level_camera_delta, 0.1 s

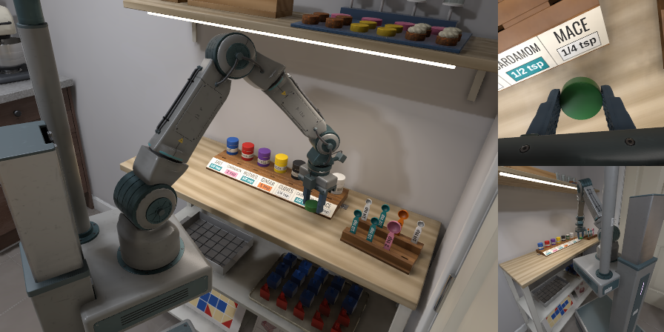R 234 647 892, 1 100 0, 62 -1 -78, 45. Base. Camera 1544, 3 50 86, 100 -6 0

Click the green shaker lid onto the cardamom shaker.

R512469548500496500490 B500500500
